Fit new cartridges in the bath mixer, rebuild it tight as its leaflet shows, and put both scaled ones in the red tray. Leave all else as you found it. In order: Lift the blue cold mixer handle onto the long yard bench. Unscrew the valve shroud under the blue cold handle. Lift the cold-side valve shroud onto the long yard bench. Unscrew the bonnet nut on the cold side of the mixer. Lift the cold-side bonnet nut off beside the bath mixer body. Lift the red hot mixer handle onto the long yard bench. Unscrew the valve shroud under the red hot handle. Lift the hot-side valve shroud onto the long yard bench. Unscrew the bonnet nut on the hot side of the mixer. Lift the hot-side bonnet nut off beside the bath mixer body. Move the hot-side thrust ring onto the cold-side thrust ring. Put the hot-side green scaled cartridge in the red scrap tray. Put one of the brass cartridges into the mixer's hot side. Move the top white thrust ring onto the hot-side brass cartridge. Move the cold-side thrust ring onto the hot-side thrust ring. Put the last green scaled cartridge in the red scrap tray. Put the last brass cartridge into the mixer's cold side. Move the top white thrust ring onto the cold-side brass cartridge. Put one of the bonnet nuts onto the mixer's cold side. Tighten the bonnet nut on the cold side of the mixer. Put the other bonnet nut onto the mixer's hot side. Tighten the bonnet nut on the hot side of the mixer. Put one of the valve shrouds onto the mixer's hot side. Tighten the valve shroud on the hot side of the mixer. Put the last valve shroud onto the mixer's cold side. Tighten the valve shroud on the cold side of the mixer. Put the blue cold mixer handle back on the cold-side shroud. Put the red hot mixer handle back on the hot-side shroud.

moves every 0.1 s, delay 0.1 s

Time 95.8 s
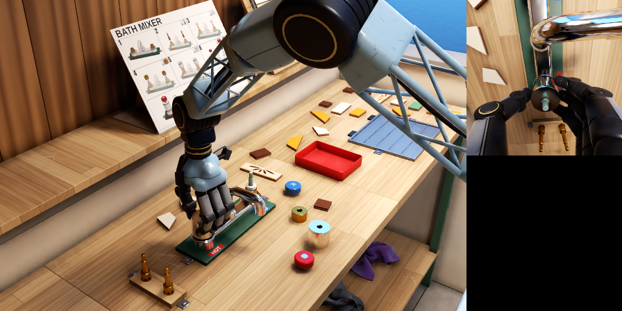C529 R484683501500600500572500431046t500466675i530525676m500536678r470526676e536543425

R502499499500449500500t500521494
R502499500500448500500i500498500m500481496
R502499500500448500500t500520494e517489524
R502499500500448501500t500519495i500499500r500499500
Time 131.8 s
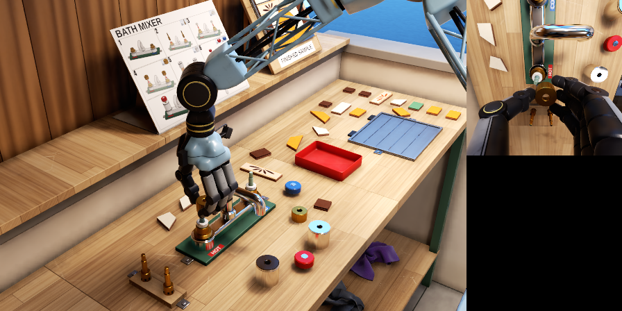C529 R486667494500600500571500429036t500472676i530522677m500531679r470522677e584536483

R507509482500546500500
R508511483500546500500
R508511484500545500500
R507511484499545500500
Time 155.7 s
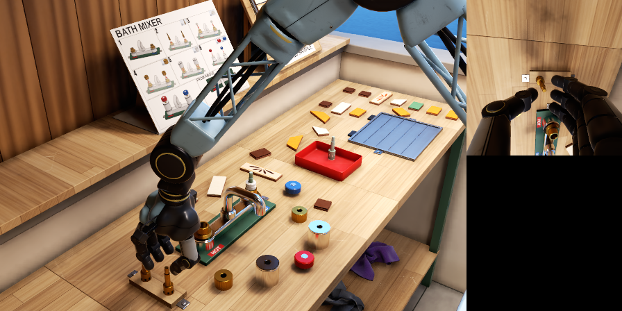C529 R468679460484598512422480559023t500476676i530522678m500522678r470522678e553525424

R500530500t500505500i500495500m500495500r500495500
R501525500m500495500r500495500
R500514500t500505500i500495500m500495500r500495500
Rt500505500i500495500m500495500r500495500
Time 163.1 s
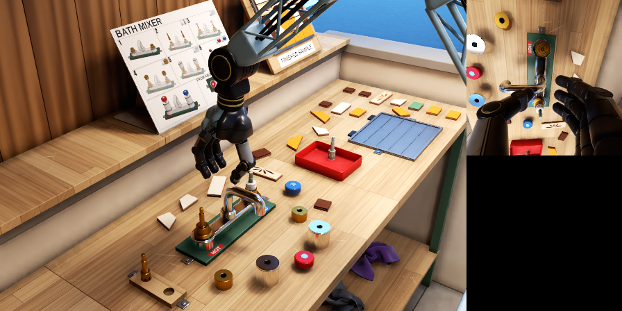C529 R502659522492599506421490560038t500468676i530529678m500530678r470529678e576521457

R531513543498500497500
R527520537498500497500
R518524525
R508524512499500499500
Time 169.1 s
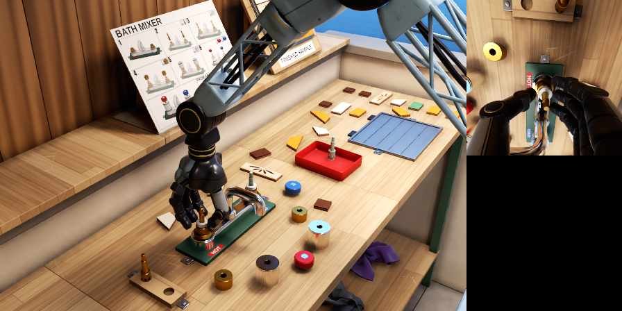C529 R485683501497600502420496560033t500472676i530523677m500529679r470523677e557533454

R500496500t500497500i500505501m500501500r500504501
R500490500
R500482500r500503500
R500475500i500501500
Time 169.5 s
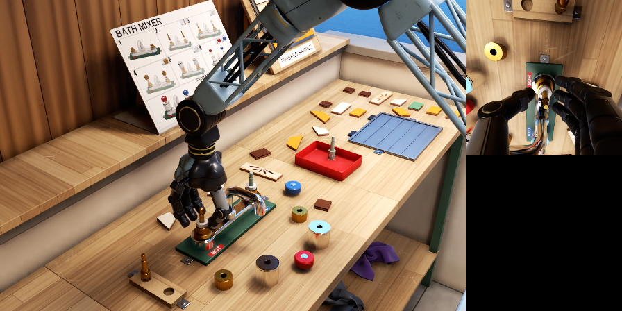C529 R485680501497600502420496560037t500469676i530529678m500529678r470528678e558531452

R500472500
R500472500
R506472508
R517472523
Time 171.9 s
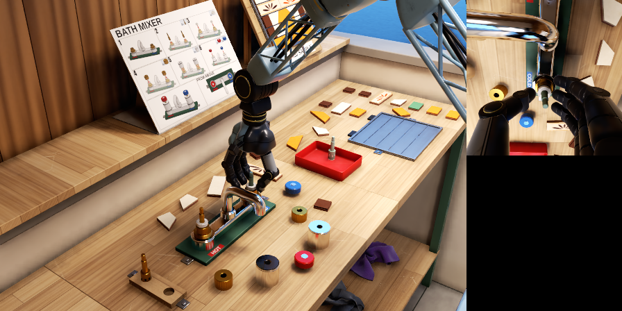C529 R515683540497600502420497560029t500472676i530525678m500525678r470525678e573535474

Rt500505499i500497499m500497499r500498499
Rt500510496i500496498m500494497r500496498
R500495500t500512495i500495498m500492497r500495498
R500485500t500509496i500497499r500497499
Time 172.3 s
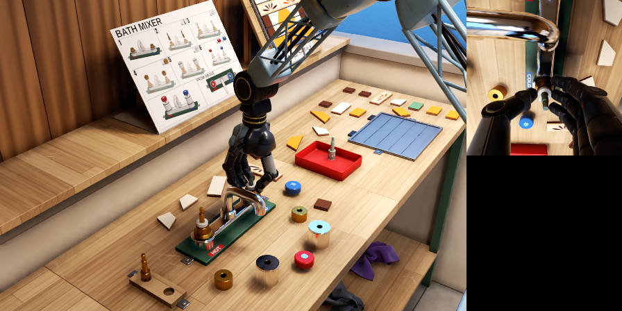C529 R515683540497600502420496560024t500476675i530520677m500523678r470521677e573535474

R500477500t500509497i500497499m500489497r500497499
R500474500t500507498r500498500
R500475500
R500475500i500499500
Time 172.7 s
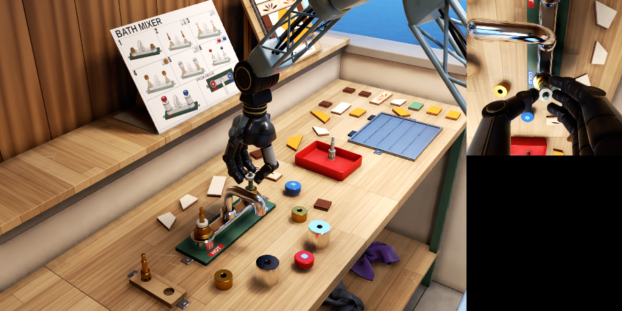C529 R515675540497600502420496560022t500479674i530516676m500525679r470517676e575531471

R500481499
R500490500t500506499
Ri500500501
Rt500505499i500501501r500501500
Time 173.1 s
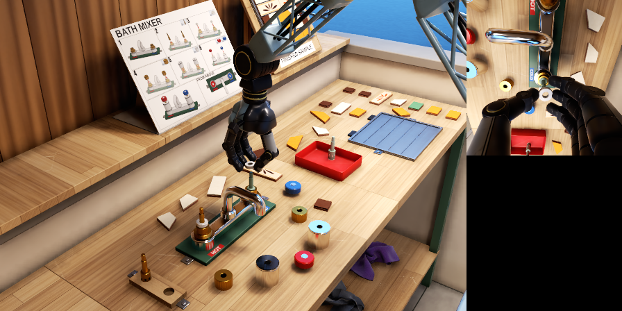C529 R515667540497600502420496560023t500478675i530516676m500525679r470516676e577528468

Rm500491498
R499496498t500504499i500501500m500492498r500501501
R495490494t500503499r500502501
R488486484t500502500i500502501m500492498
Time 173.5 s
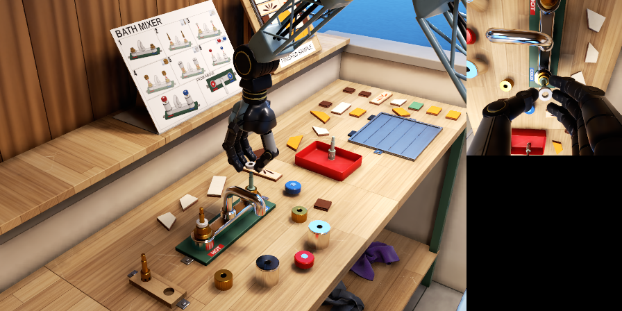C529 R515666540497600502420496560023t500478675i530517677m500524679r470517677e577527467

R479485471m500493498
R471487461
R466491455t500502499i500501500r500501500
R464496453i500501500
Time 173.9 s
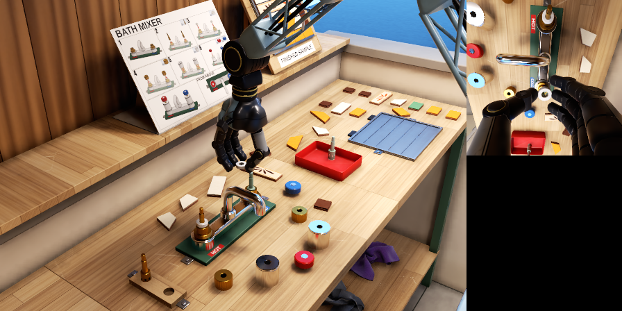C529 R507661529497600502420496560024t500476676i530518678m500524679r470518677e576524461

R464501452t500501499r500502500
R465506454t500502499i500501500
R468511458t500504499r500500501
R475515467t500506498i500499499m500493498r500498500
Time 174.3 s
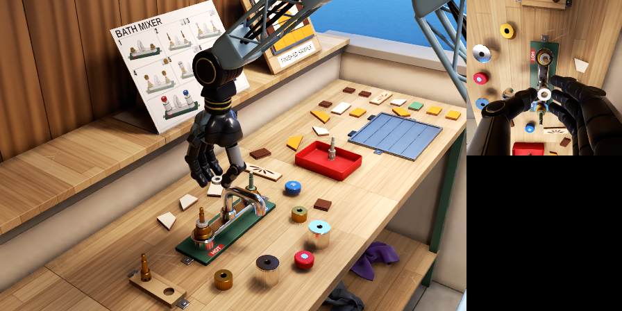C529 R492661510497600502420496560024t500475676i530519678m500523678r470520677e569523452

R485517480t500508498i500498499
R493513491t500507498
R498507498t500506498i500499500
Rt500504499
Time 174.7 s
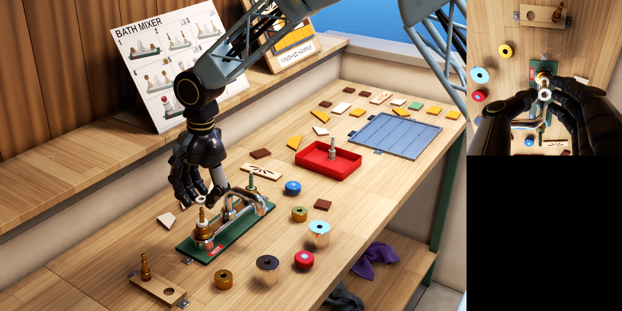C529 R485668501497600502420496560023t500477676i530518677m500523679r470518677e563526449

Ri500501500m500493498
Rt500503499m500494498
R501503500r500501500
R501510500t500503499i500501501
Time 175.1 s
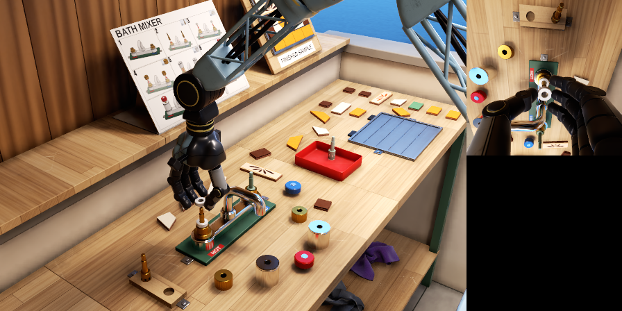C529 R484668500497600502420496560023t500476676i530518677m500523679r470518677e563526449

R500517500m500493498
R500520501t500504499
R500520500i500499500
R500519500
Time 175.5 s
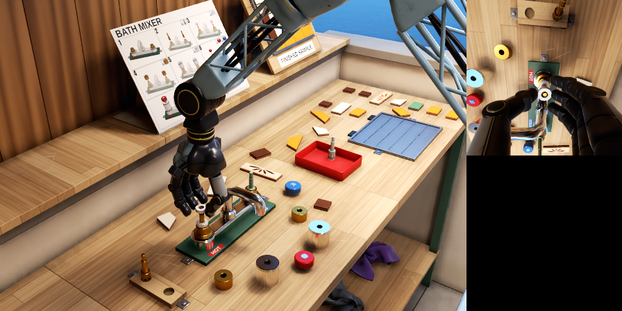C529 R485675501497600502420496560023t500476676i530519678m500523678r470519677e560530452

R500515500t500502499m500497499
R500510500t500500499i500501500m500499500
R500505500t500499500m500501500r500501500
Rt500499500i500502500
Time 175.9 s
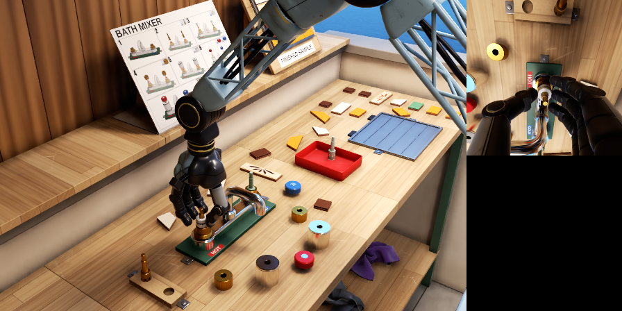C529 R484681501497600502420496560025t500475676i530519678m500524679r470519677e558532453

Rt500499500i500502500m500501500r500502500
Rt500498500i500502500m500501500r500502500
Rt500495500i500505500m500504500r500505500
Rt500496500i500505500r500505500
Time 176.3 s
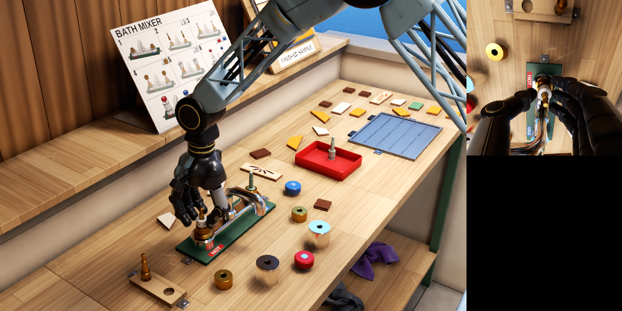C529 R484681501497600502420496560028t500474676i530521678m500525679r470521677e558532453

Rt500498500i500505500m500502499
R501494500t500499500i500504500r500504500
R501484500501500501500t500498500i500504500m500501499r500504500
R501474500m500501500
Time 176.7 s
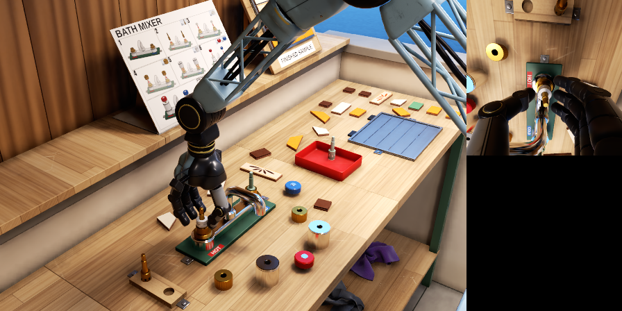C529 R484680501497600502420496560033t500471676i530526678m500528678r470526677e558532453

R501467499501500502500
R505465506502500502500t500504500i500497500m500497500r500497500
R514466517502500502500t500505500i500496500m500495500
R524473530502500502500t500505500i500496500
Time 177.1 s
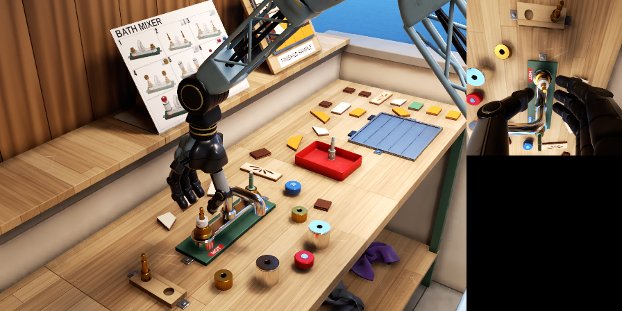C529 R485668501494600504420493560035t500470676i530528678m500528678r470528677e564525449

R532483542502500503500t500504500i500496500m500495500r500496500
R537493548502500503500t500503500i500496500m500497500
R539499549502500503500r500496500
R538505548502500503500t500504499i500499500m500499500r500500501
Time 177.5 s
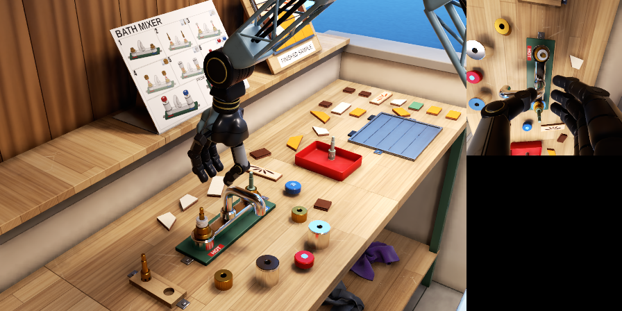C529 R497660517490599508421488560024t500475676i530523678m500522678r470524677e575520452

R537509547503500503500t500501500
R532515540503500503500r500499500
R523519528502500503500
R513517515t500499500
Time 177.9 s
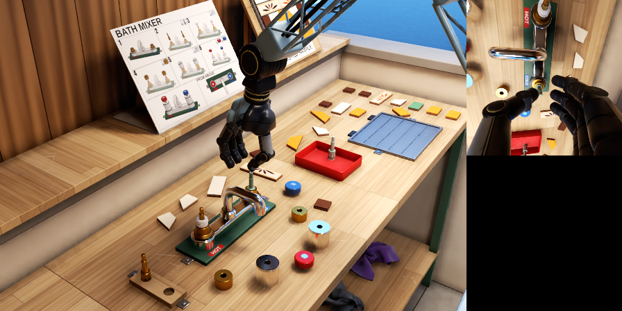C529 R513663536486598511421482559021t500477676i530522678m500522678r470523678e582521462

R504509506r500499500
hold
hold
hold
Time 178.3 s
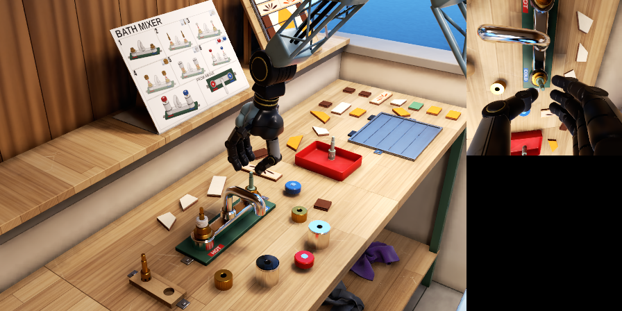C529 R516668540484598511422481559022t500476676i530522678m500521678r470522678e583523466

R500508500
R500516500
R500524500
R500527500t500501500i500499500m500499500r500499500
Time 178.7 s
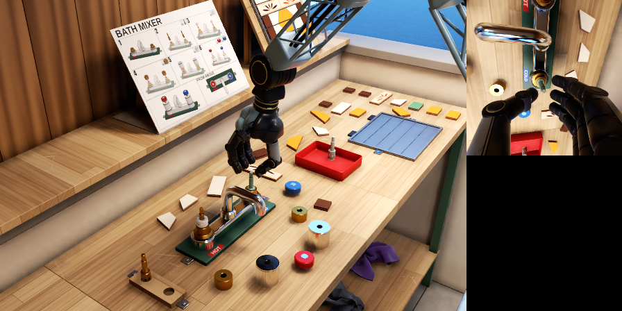C529 R516671540484598511422481559022t500476676i530522678m500521678r470522678e582524467

R500525499t500504500i500496500m500496500r500495500
R500519500m500496500
R500510500t500504500i500496500m500496500r500495500
Rt500504500i500496500m500496500r500495500
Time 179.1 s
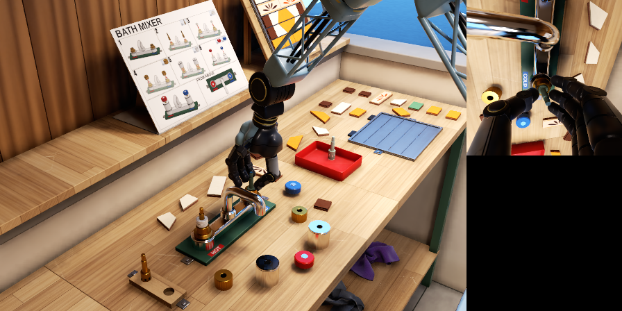C529 R516681540485598511422481559016t500479676i530519678m500519678r470518678e579529471

R500500500t500504500i500496500m500495500r500495500
Rt500504500i500496500m500501500r500495500
Rt500504500i500496500m500501500r500495500
Rt500504500i500496500r500495500
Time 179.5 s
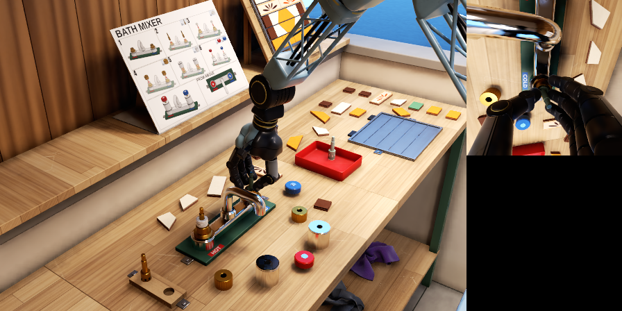C529 R516682540484598512422481559010t500483676i530515678m500517678r470513678e579529472

Rt500499500i500496500r500495500
Ri500496500r500497500
Ri500496500
Rt500502499i500501500m500498499
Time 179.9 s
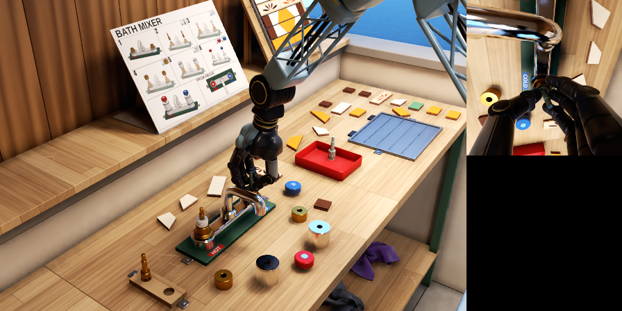C529 R516682540484598512422481559011t500484676i530510678m500518679r470507678e579529471

Rt500506498i500500499m500496499r500498499
Rt500509497i500498499m500495498r500496498
Rt500509497i500497499m500494498r500496498
hold
hold
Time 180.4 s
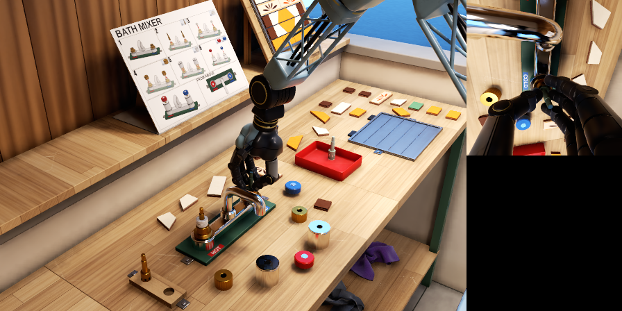C529 R516682539484598511422481559008t500486675i530508677m500517678r470504677e579529472

Rr500499500
hold
Rt500508497
Rm500493498
R499498500i500499500
R499488500r500499500
R500477500
R500471500
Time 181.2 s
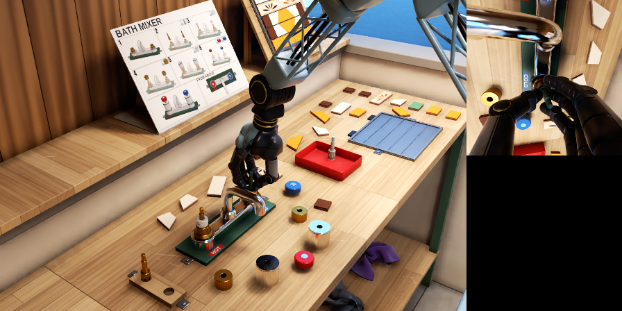C529 R516681539485598511422481559007t500487675i530506677m500517678r470502676e579529471

R501473500i500499499m500492497
R500483500
R500493500m500491497
hold
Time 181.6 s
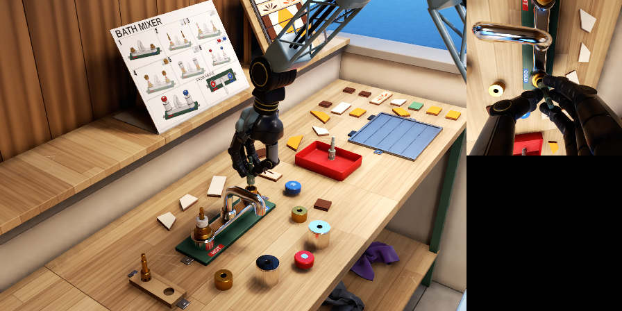C529 R516670539484598512422480559007t500487675i530505676m500518679r470501676e583524466

hold
R508499507
R517498516
R531499529
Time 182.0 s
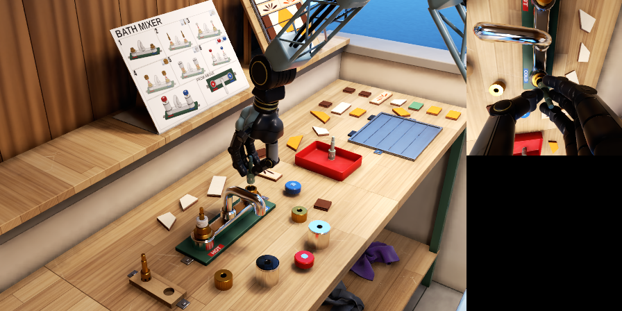C529 R517670540484598512422481559007t500487675i530505676m500518679r470501676e583524467

R541501539
R548503545
R550504546
R550505546
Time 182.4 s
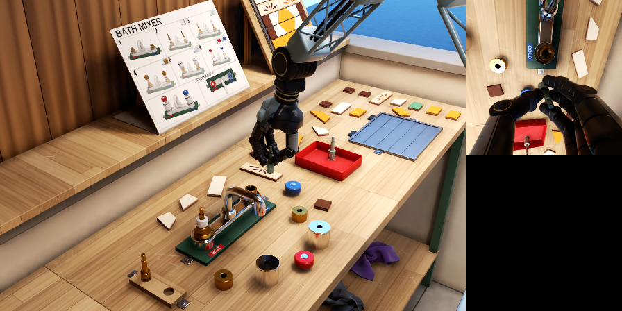C529 R532670555484598511422481559007t500487675i530505676m500518678r470501676e591525475

R549506546
R550507547501501500500
R549509547
R548510545
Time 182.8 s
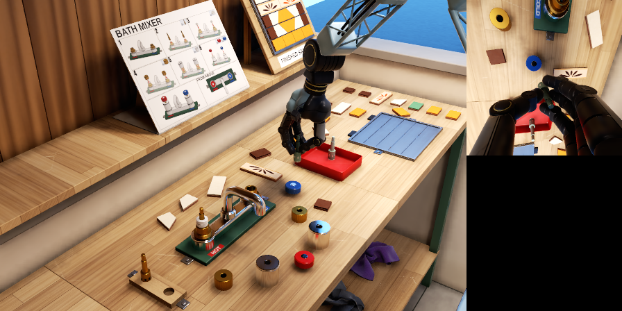C529 R556673576484598512422480559007t500487675i530505676m500518678r470501676e605532488

R544512541
R533513531
R521511519
R510507508
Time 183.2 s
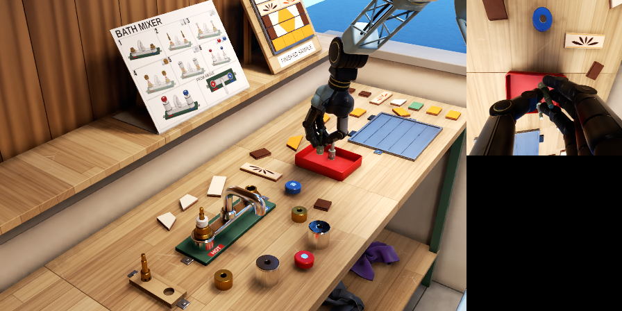C529 R571678591484598512422480559007t500487675i530505676m500518679r470501676e612538496

hold
hold
R499499500
R499501500
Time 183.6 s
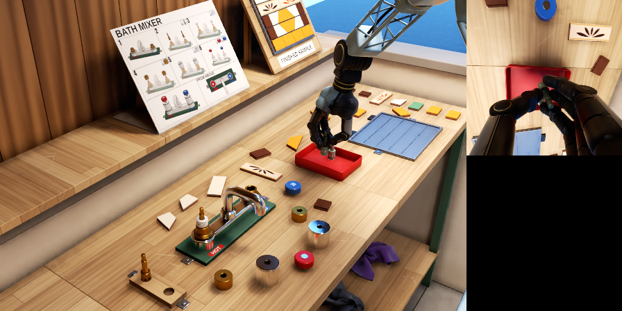C529 R574680593484598512422480559007t500487675i530505676m500518678r470501676e613540498

R500509500
R500517500
R500522500
R500522500t500505499m500493498
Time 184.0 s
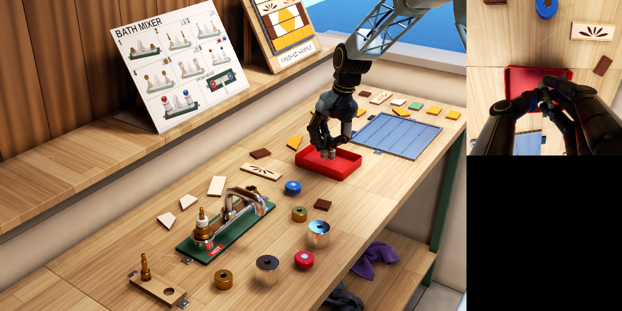C529 R574685593484598512422480559007t500487675i530505676m500518678r470501676e612543500

R500517499t500502499m500498499
R500509500500500500500t500499500m500501500
Ri500501500r500501500
Rt500499500i500502500r500502500
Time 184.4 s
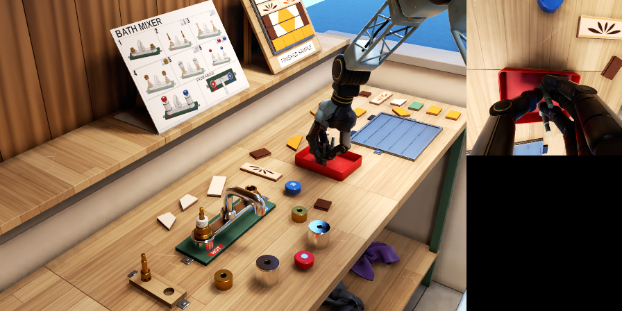C529 R574691593484598512422480559009t500486675i530505676m500519679r470501676e612546502

Rt500499500m500501500
Rt500497499i500504500m500503499r500504500
Rt500493500i500510501m500506499r500510501
Ri500511501r500514501
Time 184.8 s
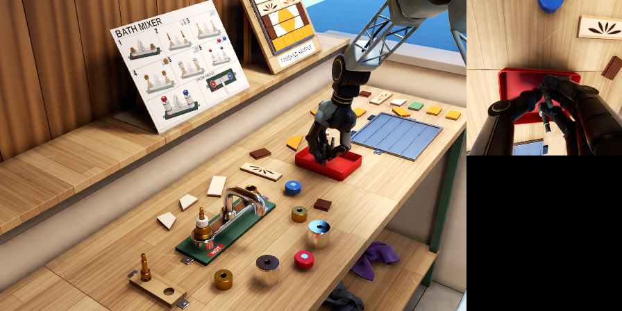C529 R574691593484598512422480559014t500484675i530508676m500521678r470505676e612546502

Ri500509502m500503500r500513502
R500498500m500499500r500508501
R500489500t500497500i500505501m500501500r500506501
R500477500t500497500m500501500r500504500
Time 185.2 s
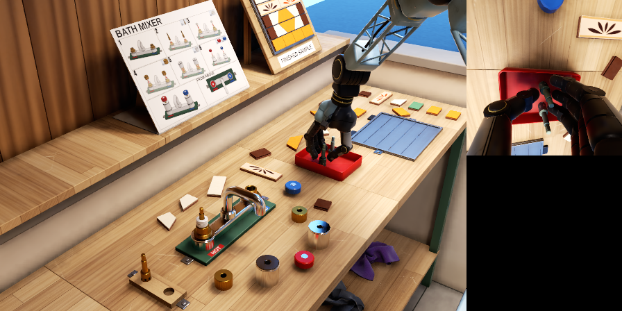C529 R574690593484598512422480559022t500479676i530518678m500525678r470518678e612545502

R500467499m500499500r500503500
R497464497m500498500r500501500
R486469485m500497500
R473476471m500497500
